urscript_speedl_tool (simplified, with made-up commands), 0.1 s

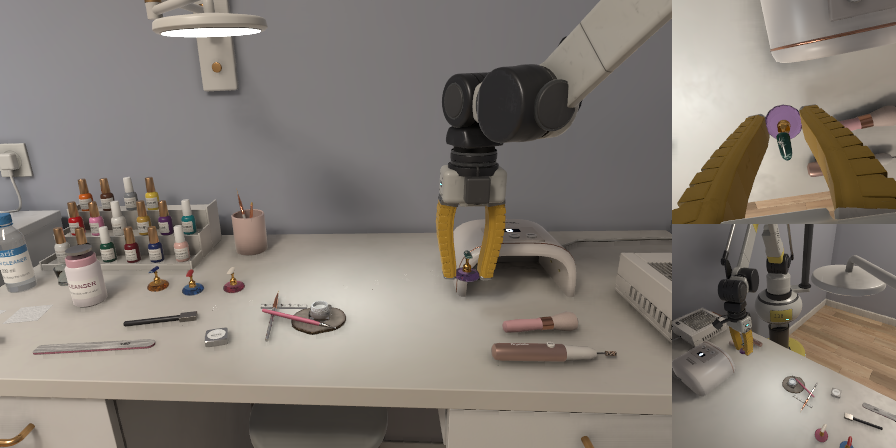R 188 308 638, -1 100 -1, 100 1 -10, 33. Camera 379, -1 32 95, 100 5 0

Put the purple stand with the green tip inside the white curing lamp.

speedl(in_tool([0.070, 0.191, 0.038, 0.00, 0.00, 0.00]), a=5)
rq_move(192)
